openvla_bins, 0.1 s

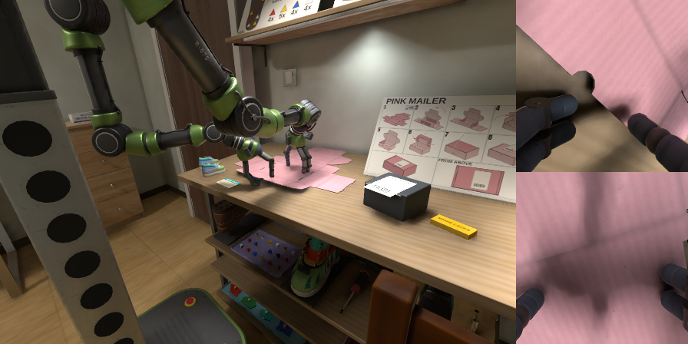R 161 -25 1001, 9 93 35, 54 25 -81, 91, tips 0 -55 145, 12 53 146, -12 54 146. L 22 20 875, 47 84 27, 88 -44 -19, 39, tips 0 29 145, 12 -27 146, -12 -28 146. Base. Camera 1147, -9 -93 -36

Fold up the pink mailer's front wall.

128 128 128 128 128 128 177 128 128 128 128 128 128 128 128 128 126 126 134 129 126 128 80 128 128 128 128 128 128 128 128 128 128 128 128
